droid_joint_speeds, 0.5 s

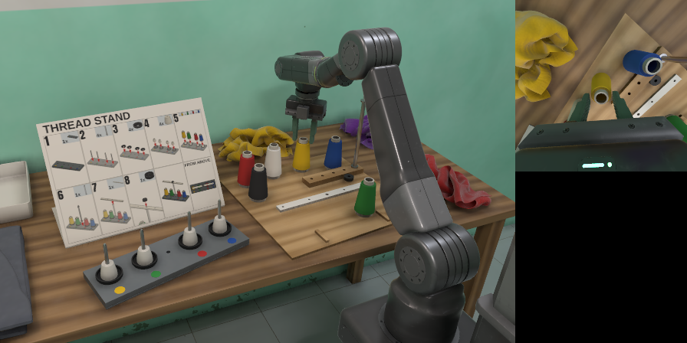R joints -1 49 55 0 76 46, 693 -60 117, 0 0 -100, -71 -71 0, 41. Torso joints 357. Base. Camera -488 649 777, 78 -37 -50, -41 -91 3

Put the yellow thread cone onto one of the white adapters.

[0.00, -0.01, -0.01, 0.00, 0.02, 0.00, 0.82, 0.000, 0.000, 0.000, 0.000]
